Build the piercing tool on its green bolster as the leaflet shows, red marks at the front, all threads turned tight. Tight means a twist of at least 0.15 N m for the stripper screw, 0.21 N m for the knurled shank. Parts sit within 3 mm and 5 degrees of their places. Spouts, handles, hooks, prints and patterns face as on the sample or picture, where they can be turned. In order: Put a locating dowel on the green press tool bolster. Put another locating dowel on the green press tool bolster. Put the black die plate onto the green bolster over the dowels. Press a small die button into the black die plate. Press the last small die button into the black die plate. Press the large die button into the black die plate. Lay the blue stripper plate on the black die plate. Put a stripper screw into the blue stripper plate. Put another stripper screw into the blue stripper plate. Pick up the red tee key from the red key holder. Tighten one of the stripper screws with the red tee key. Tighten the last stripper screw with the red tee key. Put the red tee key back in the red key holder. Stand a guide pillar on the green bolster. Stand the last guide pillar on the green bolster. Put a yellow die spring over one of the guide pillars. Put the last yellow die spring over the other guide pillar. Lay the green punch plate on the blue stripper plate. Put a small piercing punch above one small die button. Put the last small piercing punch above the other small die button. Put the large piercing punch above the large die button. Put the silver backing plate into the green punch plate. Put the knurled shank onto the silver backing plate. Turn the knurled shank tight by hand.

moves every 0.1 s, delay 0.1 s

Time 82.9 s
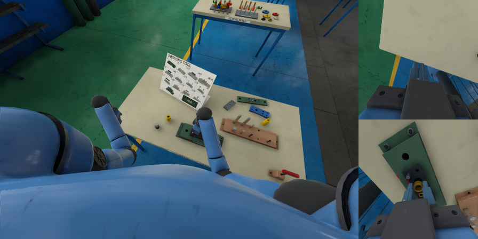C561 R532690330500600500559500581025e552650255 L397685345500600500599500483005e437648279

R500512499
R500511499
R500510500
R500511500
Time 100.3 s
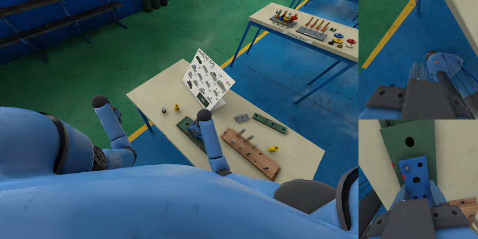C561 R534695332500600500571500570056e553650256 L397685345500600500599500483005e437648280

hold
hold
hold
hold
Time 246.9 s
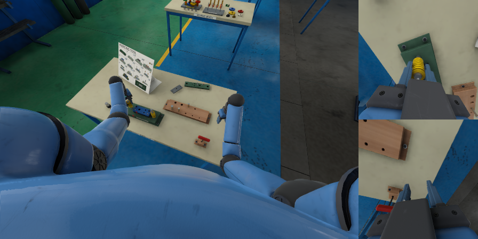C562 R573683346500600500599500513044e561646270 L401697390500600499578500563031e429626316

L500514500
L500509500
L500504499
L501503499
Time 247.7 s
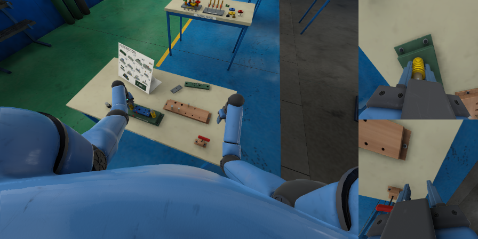C561 R573683346500600500599500513044e561646271 L401704391500600500578500563031e428624318

L500499499
L500498499
hold
hold
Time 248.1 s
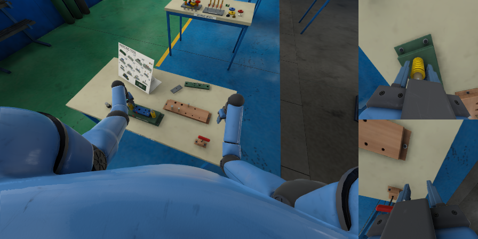C562 R573683346500600500599500513044e561646270 L401703390500600500578500563044e428625317

hold
hold
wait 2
R499500506 L500494500
R497500513500499500500 L501487500
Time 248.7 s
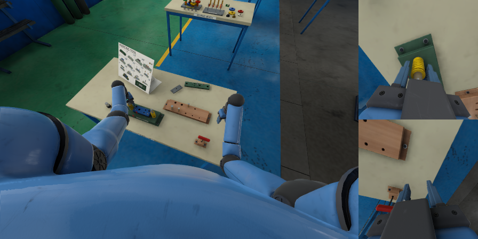C562 R573683346500600500599500513044e561646270 L401703390500600500578500563044e428625317

R495499525500498500500 L500477500
R494499536500497500500 L500468499
R493500541500497500500 L500458498
R492500539 L499452495
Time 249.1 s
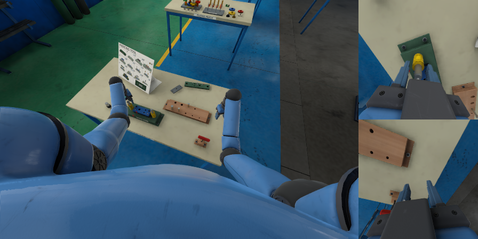C561 R571683357500600499599500515044e562642280 L401694390499600500578500563044e429627315

R494499529501498500500 L498455483499498499500
R497499517 L497466470499496499500
R498499507 L496492459500495500500
L495518451500494500500
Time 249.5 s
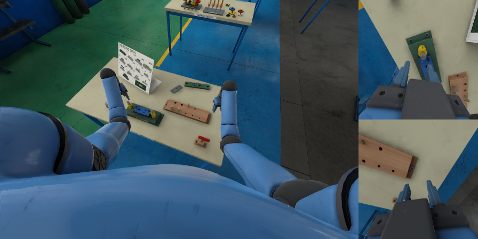C562 R569683369500600499598500518044e561635290 L401675383500600500576500565044e429631309

L495526446499494499500
L495520446499493500500
L495513448500493500500
L496507452500494500500
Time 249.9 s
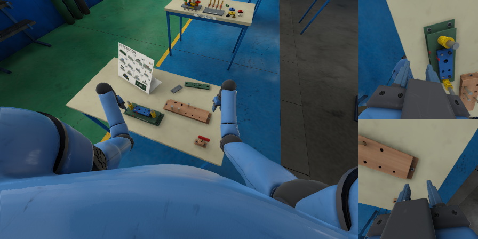C561 R569683370500600500598500518044e561635292 L399683361500600500569500572044e433643291

L497503465499496500500
L498501478499498500500
L499500490
hold
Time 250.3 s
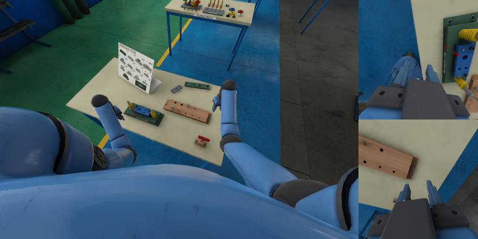C561 R569683370500600500598500518044e561635292 L397685345500600501565500576044e437648279

hold
hold
hold
B498498498
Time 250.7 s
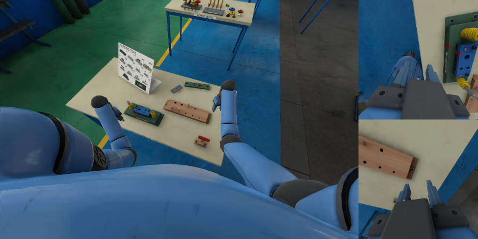C562 R569683370500600500598500518044e561635291 L397685344500600500565500576044e437648278

B493492493
R501499499 B485485486
B477477480
B471471474
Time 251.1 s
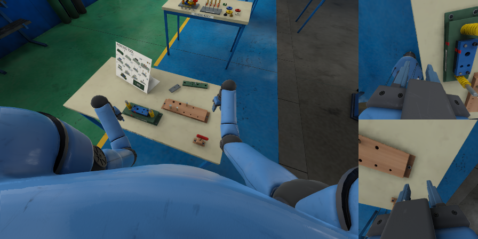C562 R569683369500600500598500518044e563635290 L398686344501600500565500576044e439648277

B467467470
B465465468
B464465467
B466467469
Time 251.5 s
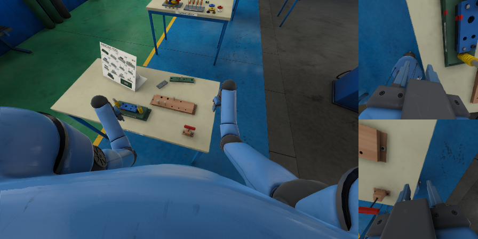C561 R568683370500600500598500518044e561635292 L397685345500600500565500576044e436648279

B469470472
B474475476
B481481481
B488488488
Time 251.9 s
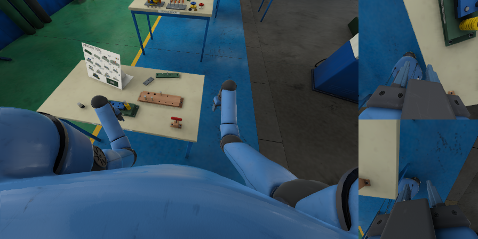C561 R568682370500600500598500518044e561635292 L397685345500600500565500576044e436648279

B495494495
B500497503
B502494510
B501488516
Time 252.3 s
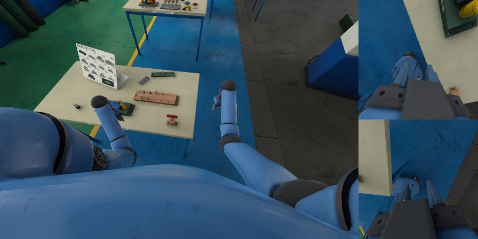C561 R568682371500600500598500518044e561635292 L397685345500600500565500576044e436648279

B500481522
B499476529
B500471536
B501467541
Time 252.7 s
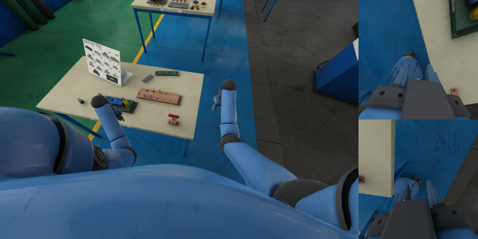C562 R569683370500600500598500518044e562635291 L398685344500600500565500576044e438648278

B502464547
B502460553
B502456558
B503452562
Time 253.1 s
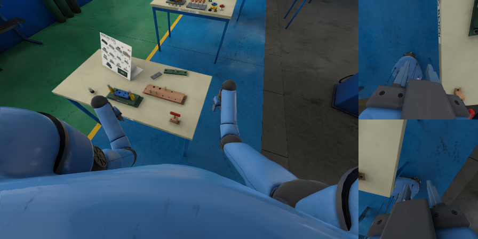C561 R569682370500600500598500518044e562635291 L398685344500600500565500576044e437648278

B503449566
B503446570
B504443574
B505441577
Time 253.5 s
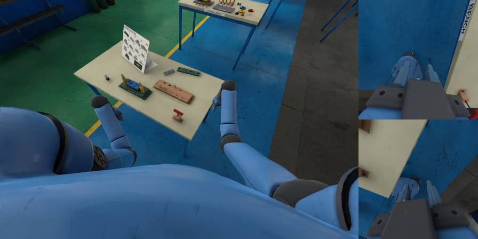C561 R569682370500600500598500518044e562635292 L397685345500600500565500576044e437648279

B505439579
B505438581
B505436582
B505436583
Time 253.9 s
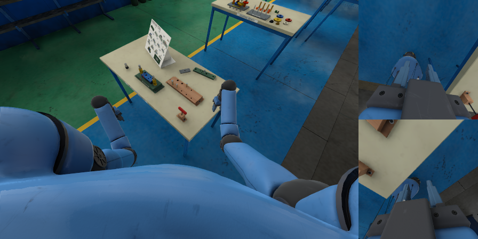C561 R569682370500600500598500518044e562635291 L397685344500600500565500576044e437648278

B505436583
B505436584
B505436583
B505437581
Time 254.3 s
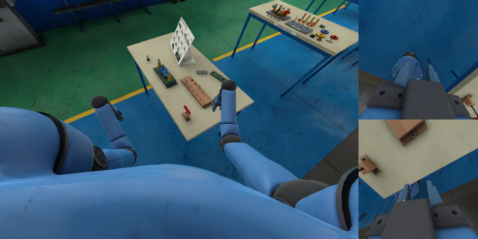C561 R569682371500600500598500518044e561635292 L397685345500600500565500576044e437648279

B504439579
B504441577
B504443575
B504446571
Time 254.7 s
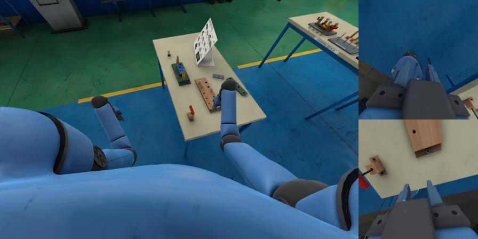C561 R569682370500600500598500518044e561635292 L397685345500600500565500576044e437648279

B503449567
B503451563
B502455558
B502459553
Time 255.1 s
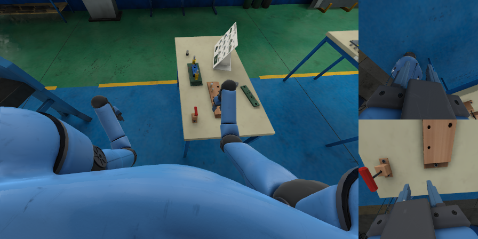C561 R569682370500600500598500518044e561635292 L397685345500600500565500576044e437648279

B501463548
B501467542
B501472536
B501477531
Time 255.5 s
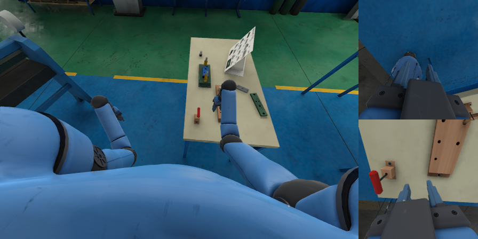C561 R568683370500600500598500518044e561635292 L397685345500600500565500576044e437648279

B500482524
B500487517
B500492510
hold
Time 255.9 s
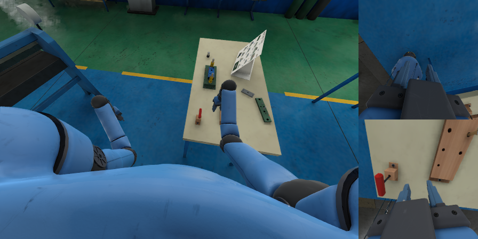C562 R568683370500600500598500518044e561635291 L397685344500600500565500576044e437648278

hold
hold
hold
hold
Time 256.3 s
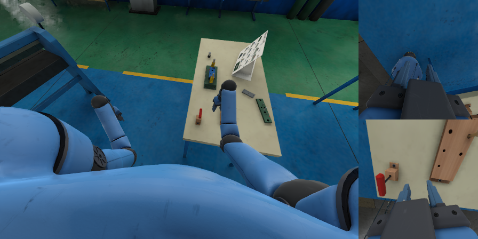C561 R569682370500600500598500518044e561635291 L397685344500600500565500576044e437648278

hold
hold
B502497499
B506492496
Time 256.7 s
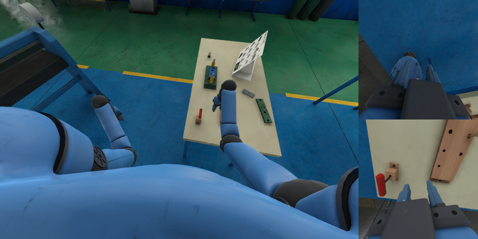C561 R569683370500600500598500518044e561635291 L397685344500600500565500576044e437648278

B511485493
B516479491
B520474488
B524469486
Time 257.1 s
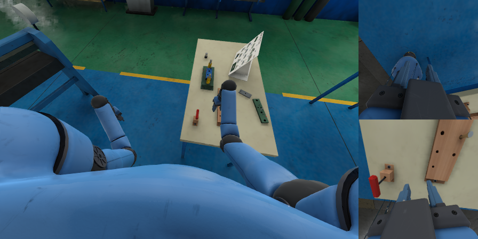C561 R569682371500600500598500518044e563635292 L398685345501600500565499576044e439648279

B526465484
B528461483
B530458481
B532456480
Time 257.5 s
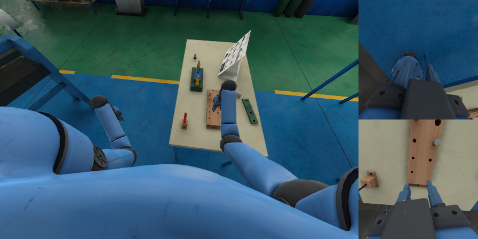C562 R569683370500600500598500518044e562635291 L398685344500600500565500576044e437648278

B533455479
B533455479
B533455480
B533456480
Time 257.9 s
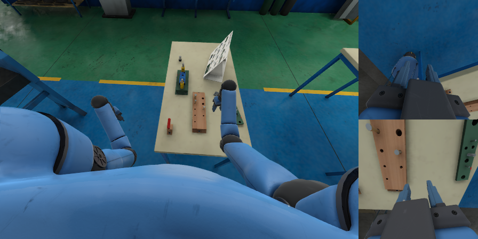C562 R569683370500600500598500518044e561635291 L397685344500600500565500576044e437648278

B531458481
B529461482
B526464484
B523468486
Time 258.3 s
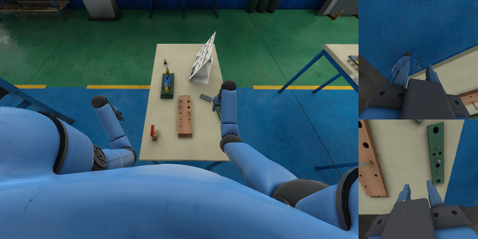C562 R568683370500600500598500518044e561635291 L397685344500600500565500576044e437648278

B520473488
B516479490
B512484492
B508490495
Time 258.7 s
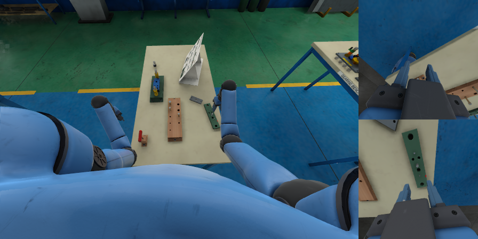C562 R568683370499600500598501518044e560635291 L397685344500600500565500576044e436648278

B504496498
hold
hold
hold
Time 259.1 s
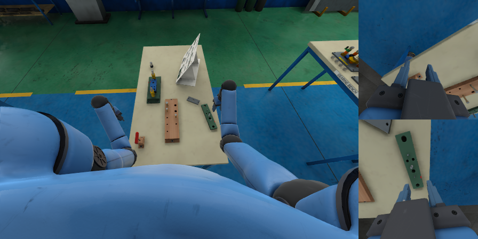C562 R568683370500600500598500518044e561635291 L397685344500600500565500576044e436648278

hold
hold
R499503502500500500532
R496508504500499500500
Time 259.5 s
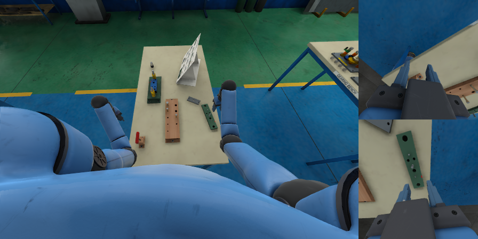C561 R569682370500600500598500518044e561635292 L397685344500600500565500576044e437648278

R492519507
R489531509500498500500
R490536510500497500500
R492535510500497500500
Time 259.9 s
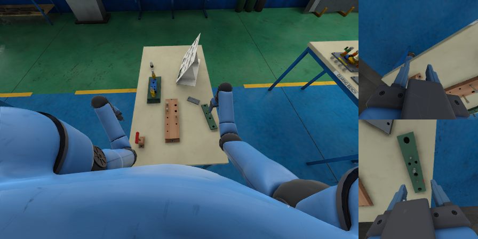C561 R566691373500600500598500520072e560634294 L397685345500600500565500576044e437648279

R496527507500497500500
R499516504
R500506502
hold
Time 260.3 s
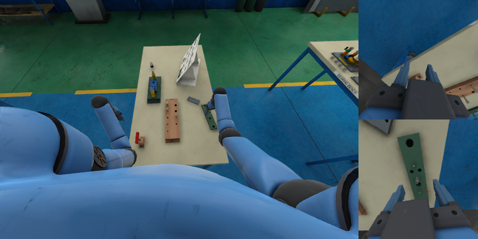C562 R563703376500600499597500524076e559630298 L397685344500600500565500576044e437648278

hold
hold
hold
hold
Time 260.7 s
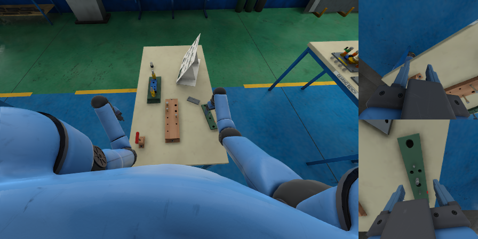C561 R563703376500600500597500524076e559630298 L397685344500600500565500576044e437648278

hold
R500507500
R499515500
R498523499
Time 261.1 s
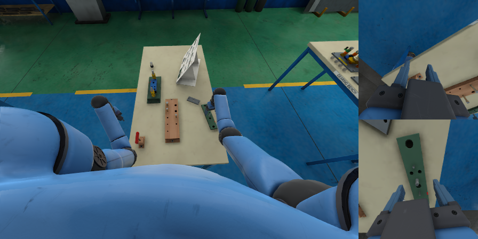C561 R563706377500600499597500524076e559630299 L397685344500600500565500576044e437648278

R498528499
R499524500
R500516500501500500469
R500508500
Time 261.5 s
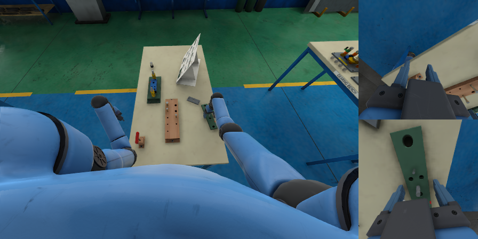C562 R563716376500600499597500524076e559626303 L397685344500600500565500576044e437648278

R500504499
hold
R500500500
hold
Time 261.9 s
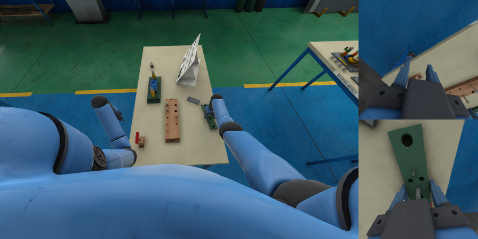C561 R563718376500600500597500524056e559625304 L397685345500600500565500576044e437648279

hold
hold
hold
R500495501
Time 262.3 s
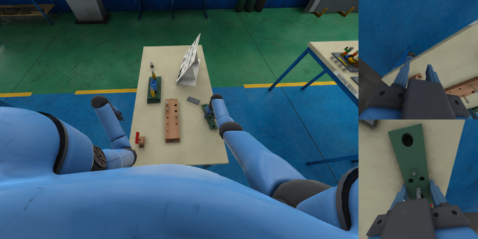C561 R563718376500600500597500524056e559625304 L397685344500600500565500576044e437648278

R501488501500502500500
R502472501500514500500
R502457502500527500500
R503447501501537500500
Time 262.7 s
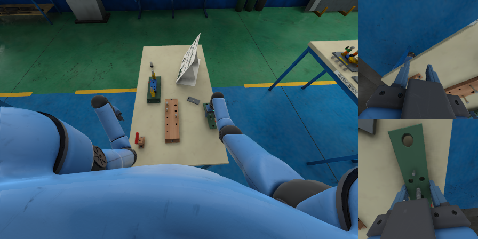C562 R563712375500600499600500509056e559628299 L397685344500600500565500576044e437648277

R504446501501544500500
R504450501501547500500
R504454502500546500500
R504457502500544500500
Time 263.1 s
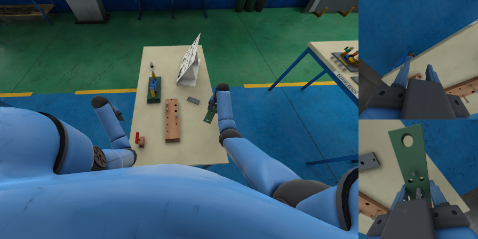C562 R565692376500600500583500444056e560631297 L397685344500600500565500576044e437648278

R504461502501540500500
R502470501501529500500
R501479500501518500500
R500487500500508500500
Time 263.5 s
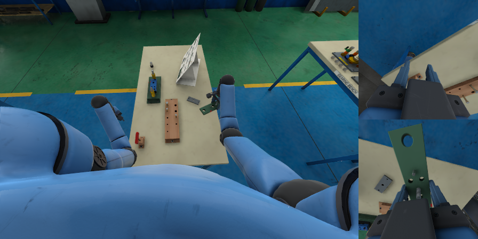C562 R566679377500600500544500410056e560630297 L397685344500600500565500576044e437648278

hold
hold
hold
hold
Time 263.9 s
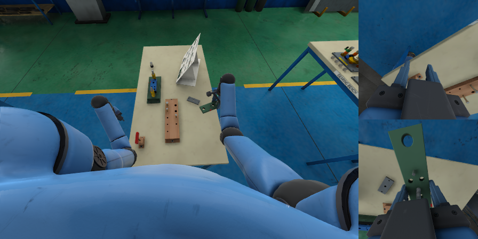C562 R566678377499600500540500408056e561630298 L397685344500600500565500576044e437648278

R499494498
R498494497
hold
R499494498
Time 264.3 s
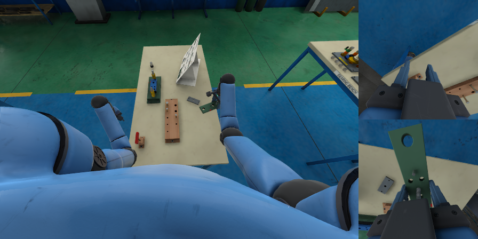C562 R566678377500600500540500408056e560630298 L397685344500600500565500576044e437648278

hold
hold
B499501500
B498503501
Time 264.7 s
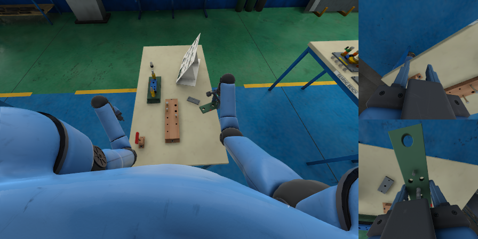C562 R566678377500600500540500408056e560630297 L397685344500600500565500576044e437648278

B494507503
B490511505
B486516507
R496493497501500499500 B483520509
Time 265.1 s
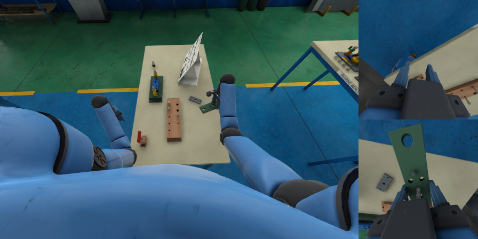C562 R566678376499600499540500408056e560630297 L397685344500600500565500576044e437648278

B479524511
B475527512
B473530513
R499493498 B471533514
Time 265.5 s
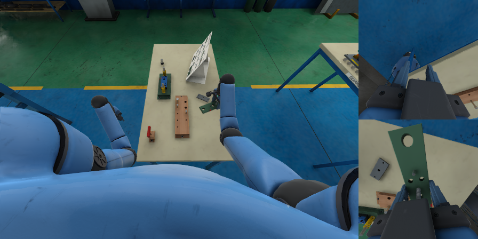C562 R566678377500600500540500408056e562630298 L397685344500600500565500576044e439648279

B469535515
B467536516
B467538517
B466538517
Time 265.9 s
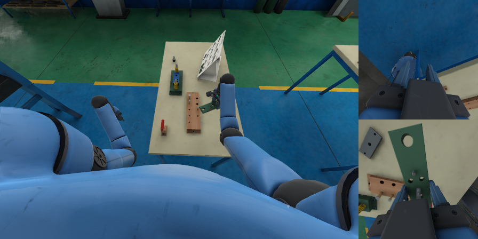C562 R566678377500600500540500408056e563630298 L397685344500600500565500576044e439648279

B466538517
B467537517
B468536516
B469534515
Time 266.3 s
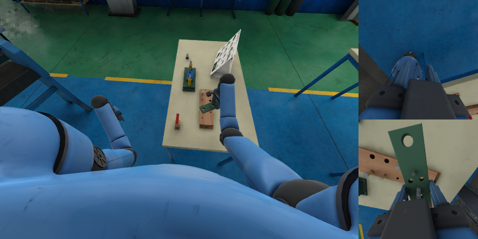C562 R566678377500600500540500408056e563630299 L397685344500600500565500576044e440648280

B471532514
B474530513
B477526512
B480523510
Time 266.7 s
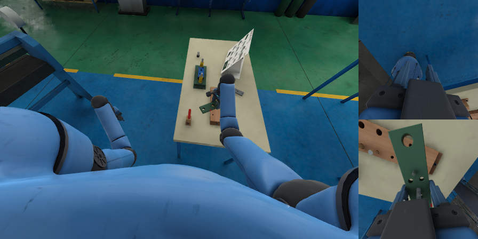C562 R566678377500600500540500408056e563630299 L397685344500600500565500576044e439648280

B484519508
B487515506
B491509505
B495505503
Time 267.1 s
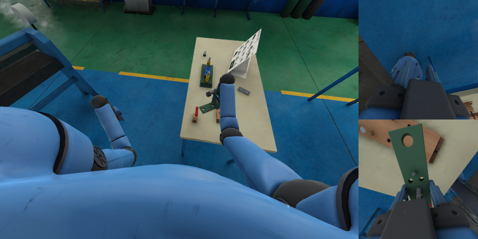C562 R566678377500600500540500408056e562630298 L398685344500600500565500576044e438648279

B499502500
B500504495
B501508490
B500513484
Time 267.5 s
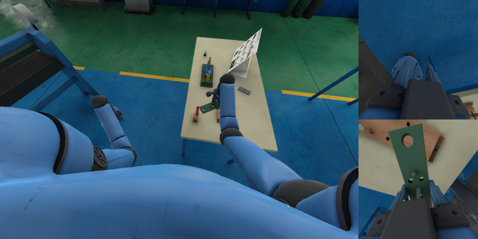C562 R566678377500600500540500408056e560630298 L397685344500600500565500576044e436648278

B500517479
B500522474
B501526469
B501530464
